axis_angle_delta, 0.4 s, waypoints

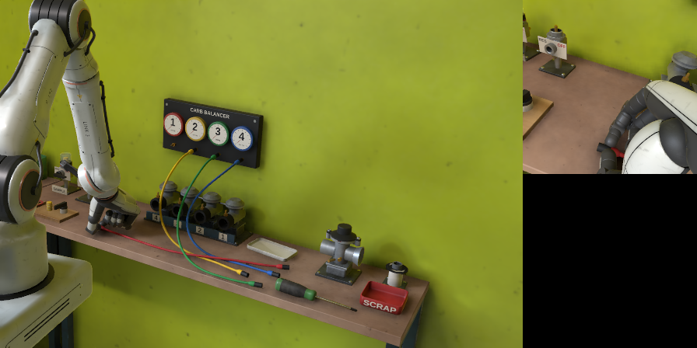R 630 135 2, 9 38 -92, 98 -21 1, 0, tips 25 52 154, 27 77 156, 9 61 95, -14 58 85, -30 58 76. Base. Camera -766 -673 724, 92 23 -32, 27 -96 7

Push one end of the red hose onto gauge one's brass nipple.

position: 0.4 1.5 5.2; rotation: 0.44 0.58 -0.69 4.8; thumb: 0.3 2.4 -1.2; index: 0.4 -2.3 -1.4; middle: 0.0 0.1 -0.4; ring: -0.1 0.2 -0.5; little: 0.0 0.2 -0.4
